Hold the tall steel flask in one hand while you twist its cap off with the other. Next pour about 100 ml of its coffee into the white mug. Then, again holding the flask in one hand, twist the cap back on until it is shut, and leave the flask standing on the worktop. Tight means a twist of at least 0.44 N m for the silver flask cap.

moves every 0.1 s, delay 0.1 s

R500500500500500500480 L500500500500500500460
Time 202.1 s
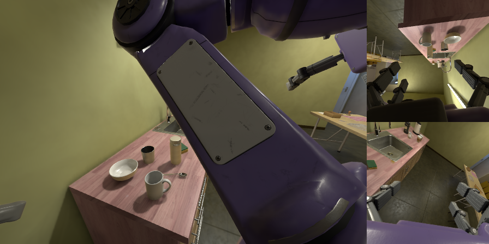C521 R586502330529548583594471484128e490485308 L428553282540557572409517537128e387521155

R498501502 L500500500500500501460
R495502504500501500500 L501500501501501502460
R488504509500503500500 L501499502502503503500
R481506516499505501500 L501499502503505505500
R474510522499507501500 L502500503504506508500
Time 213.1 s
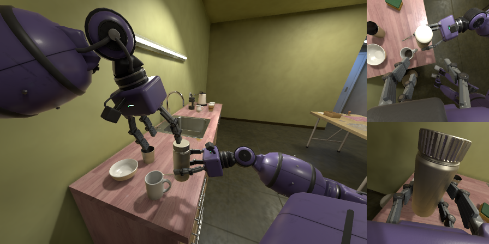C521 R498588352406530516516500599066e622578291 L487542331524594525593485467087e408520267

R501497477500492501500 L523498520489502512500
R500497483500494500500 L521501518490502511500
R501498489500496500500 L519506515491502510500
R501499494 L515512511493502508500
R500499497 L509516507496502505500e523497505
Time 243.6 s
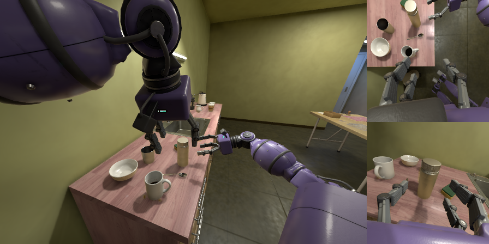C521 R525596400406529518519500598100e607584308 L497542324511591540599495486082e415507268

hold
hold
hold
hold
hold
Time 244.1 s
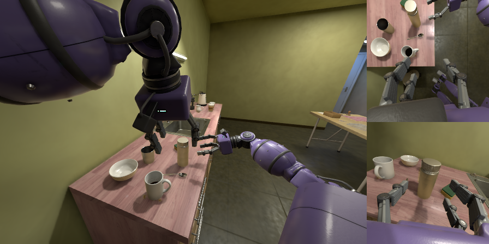C521 R525596400406529518519500598100e607584308 L497542324511591540599495486082e415507268

hold
hold
hold
hold
hold
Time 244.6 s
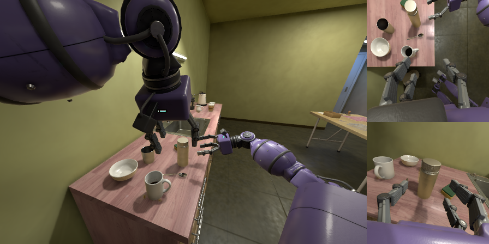C521 R525596400406529518519500598100e607584308 L497542324511591540599495486082e415507268

done
